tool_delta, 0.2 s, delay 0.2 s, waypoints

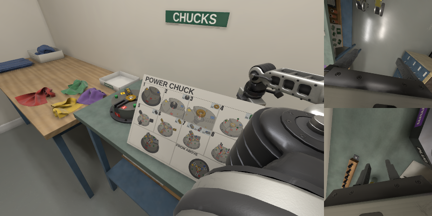R 343 403 498, 3 99 12, 6 12 -99, 42. L -366 51 -45, 0 100 0, -61 0 -80, 110. Base. Head -53 36. Camera 1358, 0 58 81, 100 0 0

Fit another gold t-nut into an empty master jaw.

R499499501500500500500 L498500501500500500500 B467500500 E500500
